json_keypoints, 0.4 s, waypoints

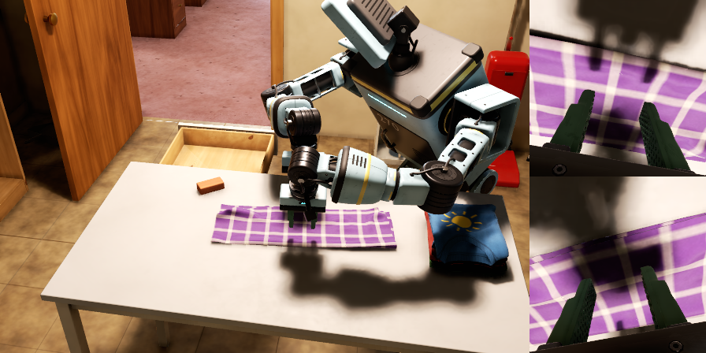R 537 89 879, 13 19 -97, -80 60 1, 45. L 602 184 879, -13 -19 -97, 80 -60 1, 44. Base. Camera 1272 1131 1813, -42 -71 -56, -86 52 -1
{"right": {"points": [521.7, 66.6, 996.0, 562.9, 69.4, 878.8, 511.3, 108.3, 879.4]}, "left": {"points": [616.9, 206.2, 996.2, 627.4, 164.6, 879.6, 575.7, 203.0, 879.0]}, "base": [0.0, 0.0, 0.000]}

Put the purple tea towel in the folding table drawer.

{"right": {"points": [522.4, 66.9, 954.3, 563.7, 69.7, 837.1, 512.1, 108.7, 837.7]}, "left": {"points": [617.0, 205.9, 954.7, 627.7, 164.3, 838.1, 576.0, 202.7, 837.5]}, "base": [0.0, 0.2, 0.000]}
